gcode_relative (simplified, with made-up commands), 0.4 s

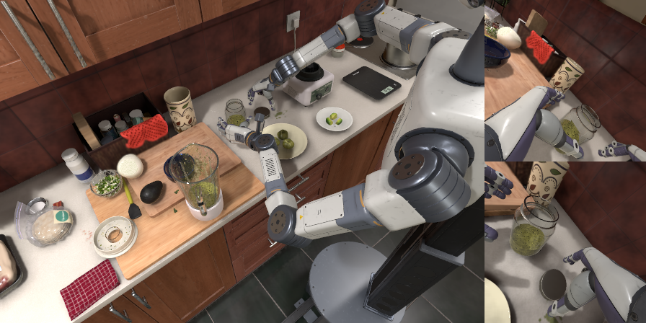R 633 -274 59, 0 0 -100, 100 -4 0, 93, tips 15 -8 124, 24 98 127, 6 102 125, -10 40 66, -21 39 59. L 662 -100 105, 49 -83 -26, -86 -51 0, 96, tips 15 12 123, 21 -106 124, 4 -107 125, -12 -107 121, -28 -105 102. Base. Camera 187 625 882, 35 -54 -77, -88 -47 -7

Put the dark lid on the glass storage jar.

T1 G91 G1 X0.0 Y-0.7 Z-27.4 A0.0 B0.0 C0.0 S93.6
T2 G91 G1 X16.7 Y-30.2 Z-16.7 A0.0 B0.0 C0.0 S95.7
